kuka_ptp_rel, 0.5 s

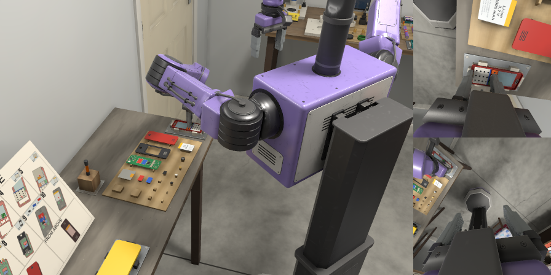R joints 144 42 60 116 97 101 -150, 400 -138 357, 0 0 -100, 0 -100 0, 94. L joints 94 9 56 71 87 70 -14, 548 40 35, 0 0 -100, 77 64 0, 41. Torso joints 837. Base. Camera -523 771 962, 64 -47 -61, -57 -82 3

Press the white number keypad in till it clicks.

R: PTP_REL {A1 -0.01, A2 -0.06, A3 0.02, A4 -0.04, A5 0.02, A6 0.00, A7 0.01}
L: PTP_REL {A1 1.48, A2 0.60, A3 0.34, A4 1.22, A5 0.25, A6 1.02, A7 -0.18}
